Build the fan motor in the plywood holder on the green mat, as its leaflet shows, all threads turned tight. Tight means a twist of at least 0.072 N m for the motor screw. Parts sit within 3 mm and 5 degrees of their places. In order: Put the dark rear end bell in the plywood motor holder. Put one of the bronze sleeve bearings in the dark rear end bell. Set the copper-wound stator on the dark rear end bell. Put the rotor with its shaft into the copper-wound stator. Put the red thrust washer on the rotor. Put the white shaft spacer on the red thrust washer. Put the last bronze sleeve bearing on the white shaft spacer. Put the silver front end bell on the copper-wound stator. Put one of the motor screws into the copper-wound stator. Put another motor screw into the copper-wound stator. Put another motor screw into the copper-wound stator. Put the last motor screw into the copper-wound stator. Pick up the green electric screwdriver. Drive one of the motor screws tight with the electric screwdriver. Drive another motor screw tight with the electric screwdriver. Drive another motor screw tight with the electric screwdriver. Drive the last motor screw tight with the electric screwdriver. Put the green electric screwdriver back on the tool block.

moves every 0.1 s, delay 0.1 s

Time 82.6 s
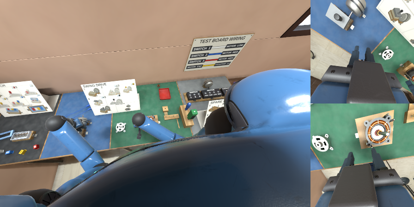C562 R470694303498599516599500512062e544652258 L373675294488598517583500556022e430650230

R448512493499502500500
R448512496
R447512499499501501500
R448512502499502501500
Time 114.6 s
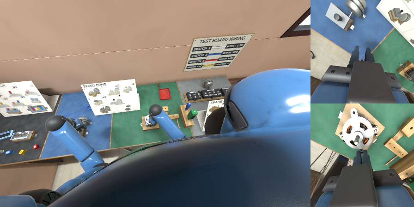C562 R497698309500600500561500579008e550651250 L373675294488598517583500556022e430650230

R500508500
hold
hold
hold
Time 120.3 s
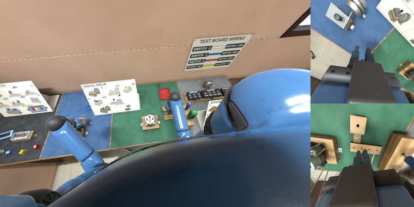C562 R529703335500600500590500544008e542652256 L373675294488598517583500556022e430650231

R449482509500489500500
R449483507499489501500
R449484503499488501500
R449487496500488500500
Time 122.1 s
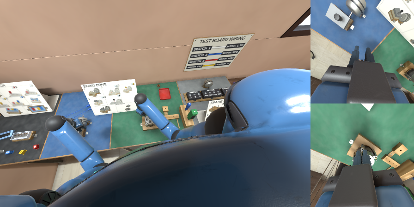C562 R476692325501600500561499579008e531650270 L373675294488598517583500556022e430650231

R500510500498501502500
R500511500
R500510500
R501511500
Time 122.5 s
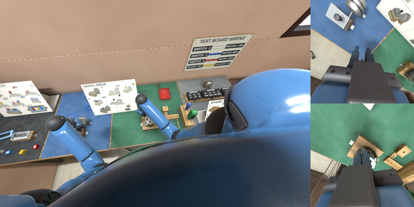C562 R476696325499600498561502579008e531650270 L373675294488598517583500556022e430650230

R500512500
R500511500
R500508500
hold
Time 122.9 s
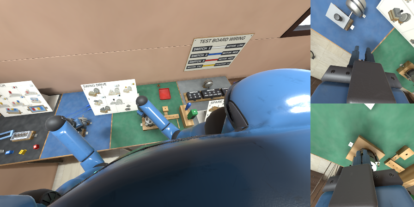C562 R476701326499600498561502579008e532651270 L373675294488598517583500556022e430650231

hold
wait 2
R500499500500500500510
hold
hold
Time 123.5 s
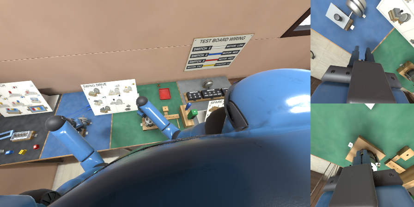C562 R476702326499600498561502579008e532651269 L373675294488598517583500556022e430650230

hold
R500494500
R501484500
R501479501
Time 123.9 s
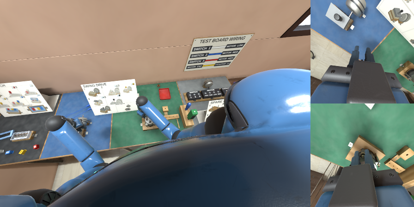C562 R476700326499600499561502579018e532651270 L373675294488598517583500556022e430650230

R500481503500502500500
R500486508500507499500
R501491515500513499500
R501495520501517499500
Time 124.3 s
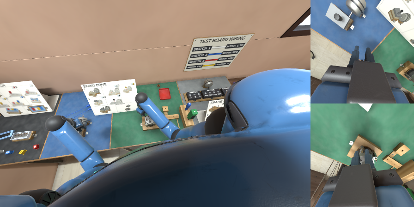C562 R476693327499600499564502577018e530650271 L373675294488598517583500556022e430650231

R501496522501519499500
R500496522500519500500
R500496522500519500500
R501496522501519499500
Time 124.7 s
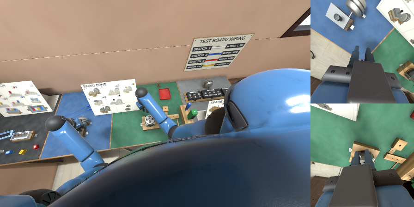C562 R476690337500600499584500555018e526649277 L373675294488598517583500556022e431650230

R501496523501519499500
R501496523501519499500
R501496523501519499500
R500496523501519500500
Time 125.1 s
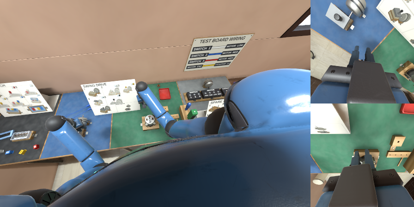C562 R477689347502600500596498528018e523646284 L373675294488598517583500556022e430650231

R500496522502519500500
R501496522502519500500
R501496523501519500500
R501496523501519500500
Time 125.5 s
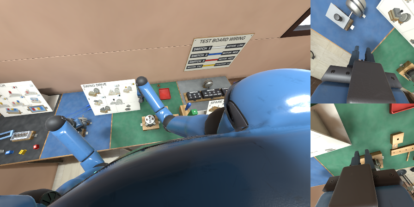C562 R477687357502600502600498499018e520643291 L373675294488598517583500556022e430650230

R501496522501519500500
R500496522501519500500
R500496523502519500500
R501496523502519500500
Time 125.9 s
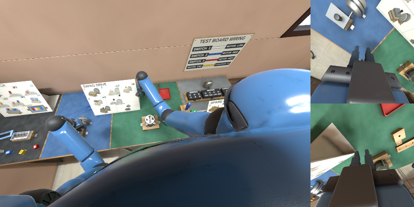C562 R477686367503600502595498470018e517639299 L373675294488598517583500556022e430650230

R501496522502519500500
R501496522501519500500
R501496523501519500500
R501496522502518500500
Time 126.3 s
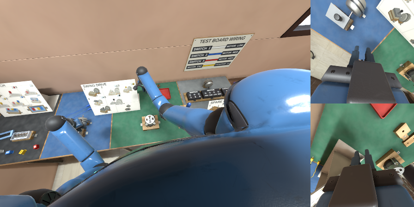C562 R478684377504600503582498443018e515634306 L373675294488598517583500556022e430650231

R500496520502517500500
R500497517501514500500
R501498512501510500500
R501498506501506500500
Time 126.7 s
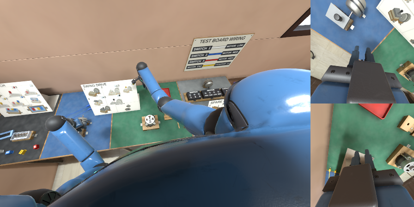C562 R478683386505600504565499424018e513628313 L373675294488598517583500556022e430650230

hold
hold
hold
hold
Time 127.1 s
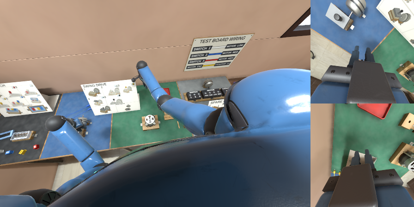C562 R478683388505600504561500420018e512627315 L373675294488598517583500556022e430650230

R500500500
B495503493
B485507480
B474512467
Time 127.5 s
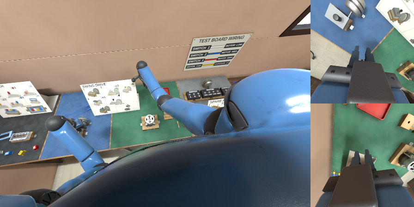C562 R478683387505600504561500421018e512627314 L373676293488598517583500556022e431650229

B466516455
B458520445
B453524438
B450526433
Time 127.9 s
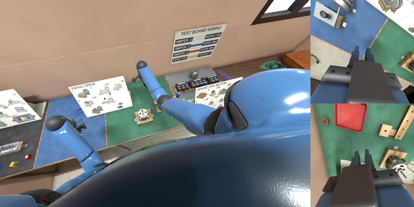C562 R478683388505600504561500421018e512627314 L373676294488598517583500556022e430650230

B449526430
B450526432
B453524436
B458521443
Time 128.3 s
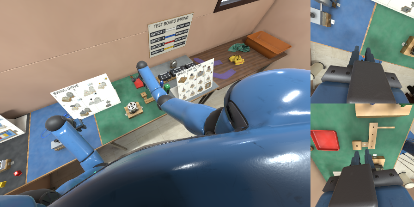C562 R478683388505600504561500421018e510627318 L373675294488598517583500556022e430650232

B465517453
B473513464
B483508477
B493503490
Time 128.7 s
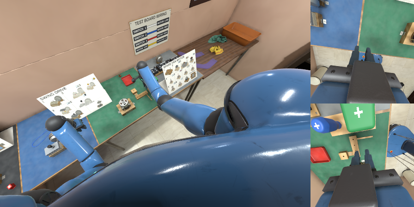C561 R478682389505600505561501421018e511627317 L373675295488598517583500556022e430650233

hold
hold
hold
hold
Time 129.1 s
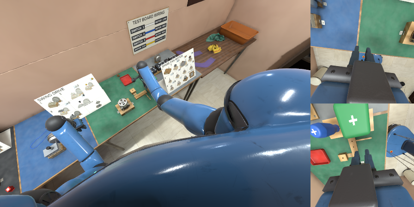C562 R478683387505600504561500421018e513627314 L373676294488598517583500556022e431650229

hold
hold
hold
hold
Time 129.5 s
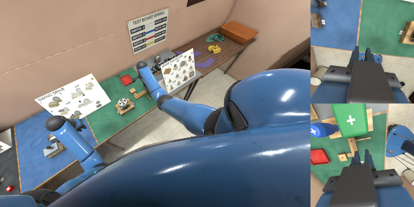C561 R478682388505600504561500421018e512627315 L373675294488598517583500556022e430650231

hold
R500500499500500500540
R500500497500500500540
R500499497500500500540
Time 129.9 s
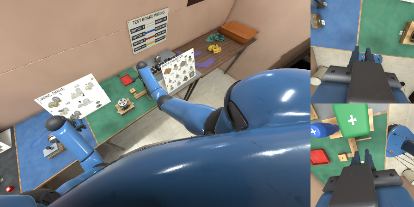C562 R478683387505600504561500421019e513627314 L373676294488598517583500556022e430650230

R500499498500500500540
R500500500500500500529
hold
hold
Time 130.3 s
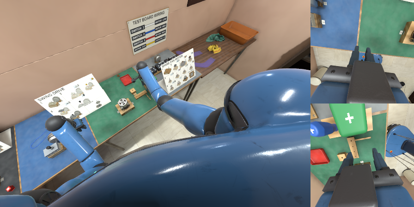C562 R478683387505600504561500421067e513627314 L373675294488598517583500556022e430650231

hold
hold
R500499499
hold
hold
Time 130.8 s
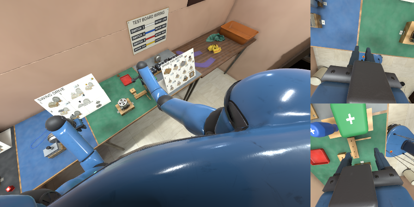C562 R478683387505600504561500421070e512627314 L373675294488598517583500556022e430650230

hold
R508503506
R517505512
R523506517
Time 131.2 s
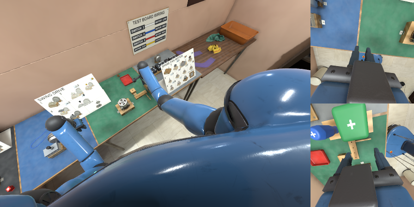C562 R480684389505600504561500421070e513627315 L373676294488598517583500556022e431650231

R525507519
R523504518
R521501516
R517500513
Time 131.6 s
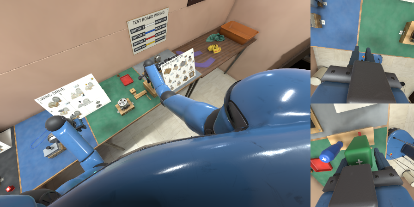C562 R491686397505600504561500421070e517624319 L373675294488598517583500556022e430650230

R512499510
R507499505
hold
hold
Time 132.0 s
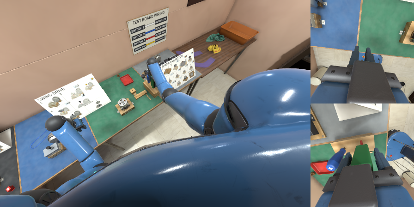C562 R495686400505600504561500421070e519622323 L373675294488598517583500556022e430650230

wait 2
R500500500500500500460
R500500500500500500460
R500499500500500500460
hold
R500500500500500500460
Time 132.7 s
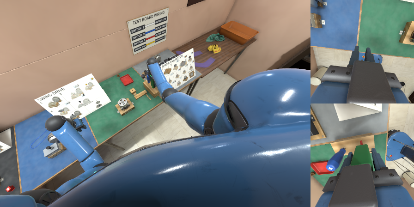C562 R495686400505600504561500421048e519622323 L373675294488598517583500556022e430650230

R500500500500500500490
R500494500500500500490
R500485500500500500490
R500473500
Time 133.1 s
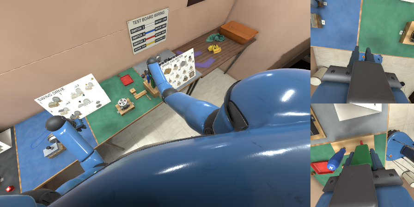C562 R495684400505600504561500421046e519622322 L373676294488598517583500556022e430650230

R500463499
R499460499
R499466498
R496476496500499500500
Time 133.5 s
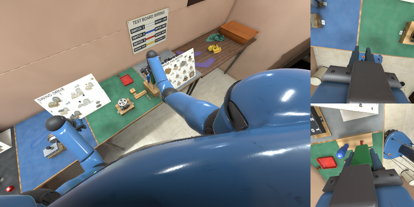C562 R495670400505600504561500421046e519622323 L373675294488598517583500556022e430650230

R490486492500496500500
R481492486500492500500
R471495478500489500500
R464495471500486500500
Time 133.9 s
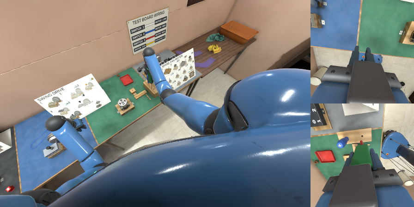C562 R489664395505600505567500426046e517622321 L373675294488598517583500556022e430650230

R461495469500485500500
R460495468500485500500
R460495468500484500500
R460494469499484500500
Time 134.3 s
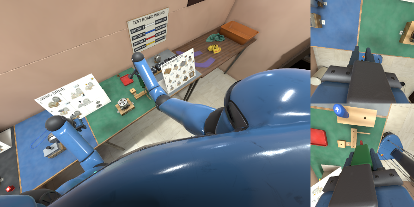C562 R474663384504600506581500441046e510626314 L373676294488598517583500556022e431650230

R460495469499484500500
R460495469500484500500
R460495468500485500500
R462495469500486500500
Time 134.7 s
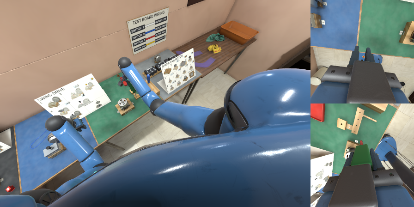C562 R453661368503600506594500466046e502627307 L373676294488598517583500556022e430650230

R465495472500486500500
R472496477500489501500
R481496485500493501500
R490497492500496500500
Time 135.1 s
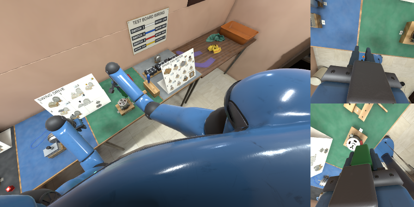C562 R439660358501600507599500483046e495626303 L374676294488598517583500556022e431650231

R496498497500498500500
hold
hold
hold
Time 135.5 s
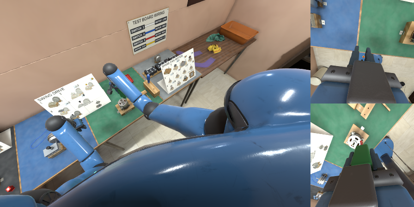C562 R437659356501600507599500486046e494625302 L373676294488598517583500556022e430650230

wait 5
R501498499
hold
hold
hold
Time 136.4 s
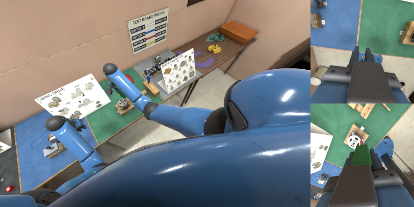C562 R437659356501600507599500486046e494625302 L373676294488598517583500556022e431650230

R501504500
R502509500
R502509500
R501506500
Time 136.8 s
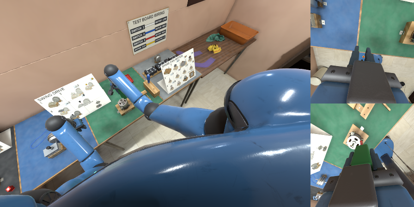C562 R438662356501600507599500486046e494626301 L373676294488598517583500556022e431650230

R500505499
R500505499
R500504499
R501504499
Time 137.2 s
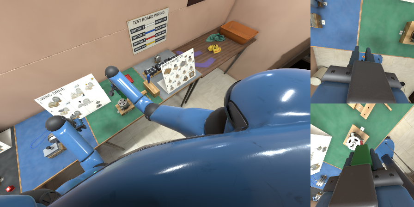C562 R438664357501600507599500486046e495627301 L373675294488598517583500556022e430650231

R501505499500500500500
hold
hold
hold
